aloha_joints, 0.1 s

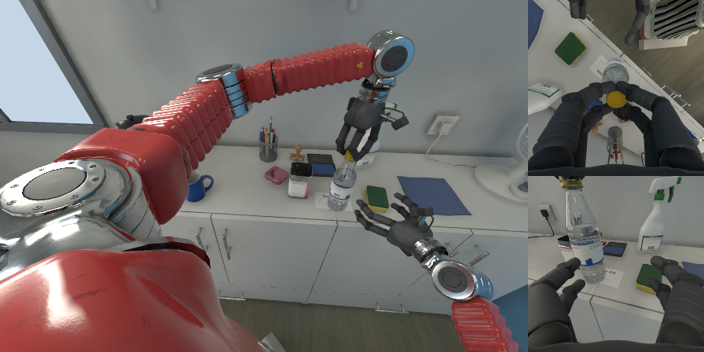R joints 31 10 -47 87 62 -28 56, 568 144 128, 47 86 -21, 88 -48 0, 100, tips 18 -58 146, 18 58 147, -18 58 146, -18 -58 147. L joints 86 42 -73 88 -94 103 -142, 556 258 252, -1 0 -100, -99 11 1, 0, tips 19 7 145, 18 -8 145, -18 -10 146, -18 11 146. Torso joints 528. Camera 74 63 598, 48 55 -68, 76 -65 0
[1.496, 0.741, -1.275, 1.534, -1.648, 1.800, -2.477, 0.00, 0.019, 0.007, 0.145, 0.018, -0.008, 0.145, -0.018, -0.010, 0.146, -0.018, 0.011, 0.146, 0.545, 0.179, -0.816, 1.527, 1.083, -0.480, 0.983, 0.79, 0.018, -0.058, 0.146, 0.018, 0.058, 0.147, -0.018, 0.058, 0.146, -0.018, -0.058, 0.147, 0.528]

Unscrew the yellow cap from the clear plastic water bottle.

[1.518, 0.643, -1.292, 1.341, -1.689, 1.779, -2.619, 0.00, 0.018, -0.002, 0.140, 0.018, 0.007, 0.137, -0.018, 0.008, 0.137, -0.018, -0.008, 0.137, 0.544, 0.180, -0.816, 1.529, 1.083, -0.480, 0.983, 0.80, 0.018, -0.058, 0.146, 0.018, 0.058, 0.146, -0.018, 0.058, 0.146, -0.018, -0.058, 0.146, 0.528]
